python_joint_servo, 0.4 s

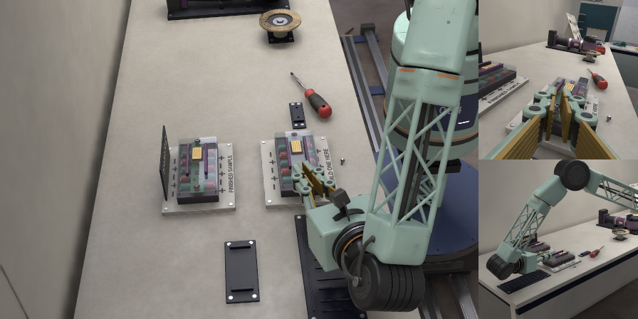R joints 24 61 82 -39 107 -23, 542 -447 77, -94 -25 -21, -26 97 0, 8. Torso joints 39. Camera 1418 -556 933, -74 -1 -68, 4 100 -6
arm.servo_j([0.411, 1.056, 1.438, -0.687, 1.866, -0.406])
arm.gripper.move(0.008)
torso.move(0.039)

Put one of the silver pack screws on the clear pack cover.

arm.servo_j([0.411, 1.061, 1.438, -0.686, 1.860, -0.403])
arm.gripper.move(0.000)
